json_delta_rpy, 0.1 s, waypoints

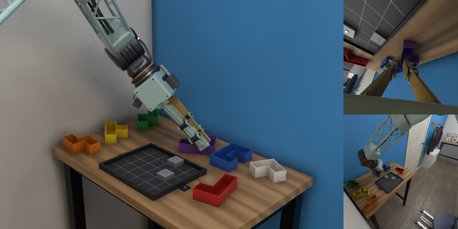R 1007 285 48, 38 -53 -76, 81 59 0, 19. Camera 127 -513 607, 64 67 -37, 72 -69 0

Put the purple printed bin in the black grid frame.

{"arm": {"position": {"x": 0.0, "y": 0.0, "z": -1.6}, "rotation": {"roll": -0.2, "pitch": -0.4, "yaw": 0.9}}}
